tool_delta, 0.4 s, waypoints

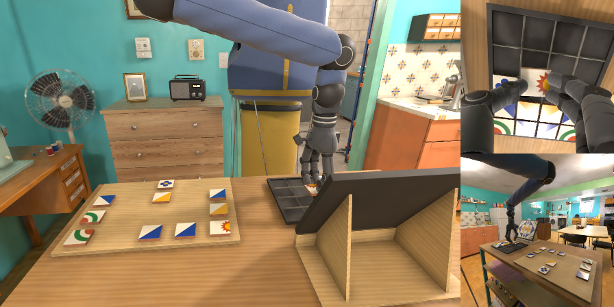R 252 370 650, 0 100 0, -16 0 99, 28, tips 0 -26 176, 15 24 178, -15 24 178. Camera 1296, -1 39 92, 100 2 0

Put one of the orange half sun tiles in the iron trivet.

R469491514500500509485t500513495i500489496m500489496
